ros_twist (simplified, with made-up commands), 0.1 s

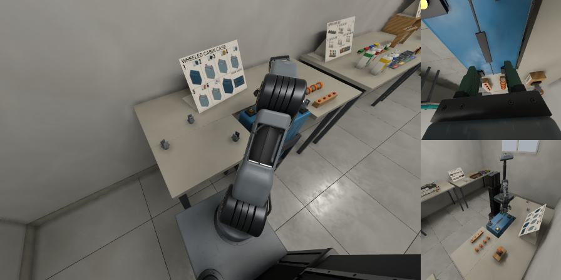R 430 -464 138, 3 -33 -94, 100 6 1, 50. Base. Head -27 52. Camera 7 132 609, 55 -28 -79, -46 -89 0

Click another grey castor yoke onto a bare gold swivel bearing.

twist: {linear: {x: 0.089, y: 0.215, z: -0.001}, angular: {x: 0.22, y: 0.04, z: 0.00}}
gripper: {position: 0.050}
cmd_vel: {linear: {x: 0.000, y: 0.000}, angular: {z: 0.00}}
head: {pan: 0.00, tilt: 0.00}
